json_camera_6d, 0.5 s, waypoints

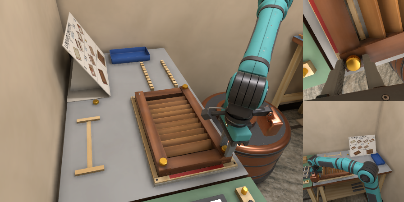R 236 148 686, -2 78 62, -10 -62 78, 32. Camera 607, 2 -78 -62
{"arm": {"position": [0.236, 0.148, 0.686], "rotation": [-0.995, 0.048, -0.086, -0.097, -0.620, 0.779], "gripper": 0.032}}

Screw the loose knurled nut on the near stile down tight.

{"arm": {"position": [0.236, 0.148, 0.687], "rotation": [-0.646, 0.466, -0.605, -0.763, -0.409, 0.500], "gripper": 0.003}}
